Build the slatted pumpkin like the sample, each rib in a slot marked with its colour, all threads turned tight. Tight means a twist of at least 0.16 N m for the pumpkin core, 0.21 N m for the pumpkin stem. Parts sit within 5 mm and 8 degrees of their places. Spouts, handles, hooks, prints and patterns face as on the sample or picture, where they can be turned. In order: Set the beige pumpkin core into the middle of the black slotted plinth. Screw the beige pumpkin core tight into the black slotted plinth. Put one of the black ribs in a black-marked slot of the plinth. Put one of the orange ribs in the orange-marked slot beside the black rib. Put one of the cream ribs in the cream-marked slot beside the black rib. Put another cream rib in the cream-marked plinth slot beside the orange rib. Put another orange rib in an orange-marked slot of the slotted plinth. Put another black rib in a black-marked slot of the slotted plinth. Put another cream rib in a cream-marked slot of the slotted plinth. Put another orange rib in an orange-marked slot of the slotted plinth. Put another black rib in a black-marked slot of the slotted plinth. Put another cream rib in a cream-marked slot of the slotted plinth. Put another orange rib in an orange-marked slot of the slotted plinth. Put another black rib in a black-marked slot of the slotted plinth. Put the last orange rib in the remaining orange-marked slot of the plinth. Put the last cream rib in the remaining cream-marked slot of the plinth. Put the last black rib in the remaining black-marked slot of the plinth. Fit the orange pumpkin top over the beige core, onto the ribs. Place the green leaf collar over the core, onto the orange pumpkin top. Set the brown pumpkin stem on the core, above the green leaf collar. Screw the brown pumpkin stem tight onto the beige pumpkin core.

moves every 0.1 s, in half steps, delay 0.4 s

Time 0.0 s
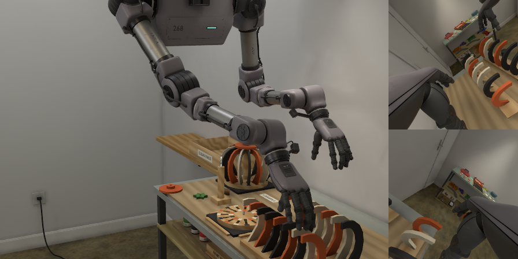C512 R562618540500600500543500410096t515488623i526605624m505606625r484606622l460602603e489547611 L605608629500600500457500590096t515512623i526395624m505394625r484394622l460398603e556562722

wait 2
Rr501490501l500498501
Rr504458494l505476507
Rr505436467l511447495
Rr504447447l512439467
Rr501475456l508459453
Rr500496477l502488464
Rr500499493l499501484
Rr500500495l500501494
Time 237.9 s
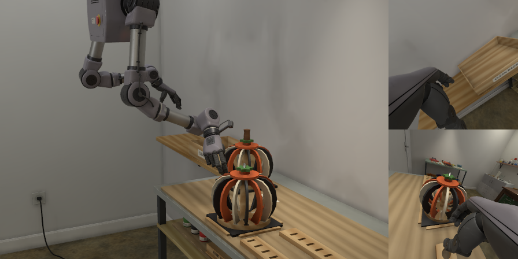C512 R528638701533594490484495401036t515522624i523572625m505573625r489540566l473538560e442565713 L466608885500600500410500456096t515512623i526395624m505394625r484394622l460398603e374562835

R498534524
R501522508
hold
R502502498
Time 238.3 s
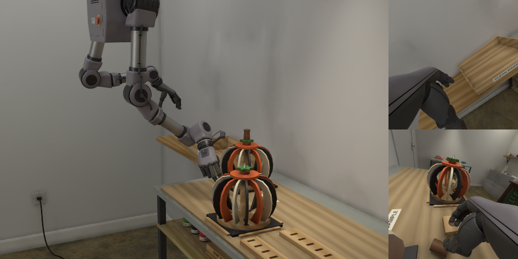C512 R525653716538592494488499401036t515521624i523573625m505573625r489540566l473538560e444567725 L466608886500600500410500456096t515512623i526395624m505394625r484394622l460398603e374562835

hold
hold
hold
R506510500
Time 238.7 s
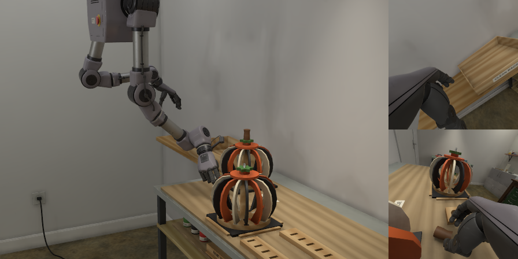C512 R525658719538592496489500401036t515521624i523573625m505573625r489540566l473538560e447567728 L466608886500600500410500456096t515512623i526395624m505394625r484394622l460398603e374562835

R510520501
R512524501500500498500
R512524499t500501500i500499500m500499500
R508524499t500504500i500496500m500496500
R510520499
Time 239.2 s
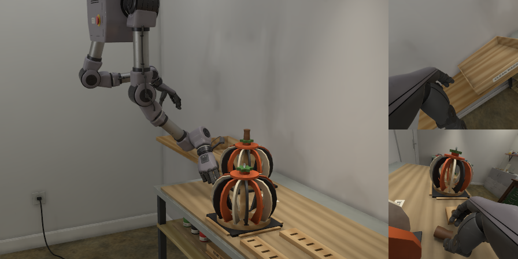C512 R525659719538592496489500401036t515521624i523573625m505573625r489540566l473538560e448567728 L466608885500600500410500456096t515512623i526395624m505394625r484394622l460398603e374562835

R504512500t500504500i500496500m500496500
Rt500503500i500496500m500496500
R500502500t500503500i500496500m500496500
Rt500503500i500496500m500496500
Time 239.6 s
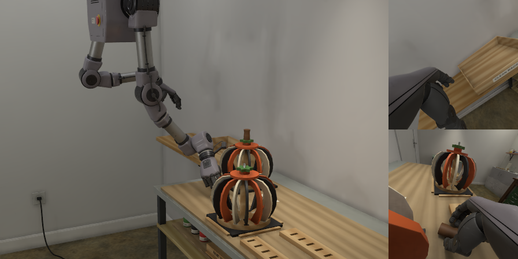C512 R528664719539592496489500401032t515523624i523571625m505570625r489540566l473538560e454567730 L466608885500600500410500456096t515512623i526395624m505394625r484394622l460398603e374562835

Rt500498500i500495500m500501500
Rt500506499i500497499m500497499l500500499
R500500500t502520494i499491497m500491496r500500497l500500497
Rt504534487i499486495m500485494
